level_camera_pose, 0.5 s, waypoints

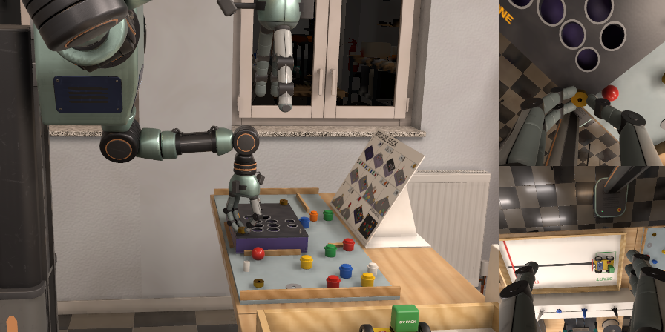R 40 115 922, 0 100 0, -12 0 99, 126, tips 0 -75 146, 12 74 147, -12 74 147. L -3 567 1678, -1 100 0, 79 0 -62, 13, tips 0 15 144, 12 -15 146, -12 -15 145. Base. Camera 649, 1 23 97, 100 -2 0
R510529481500600500488500599126t500500500i500500500m500500500 L499642670499600500579500438013t500500500i500500500m500500500 B500500500

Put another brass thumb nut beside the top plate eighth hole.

L499642670500600501473501404000t500472484i500527487m500524489
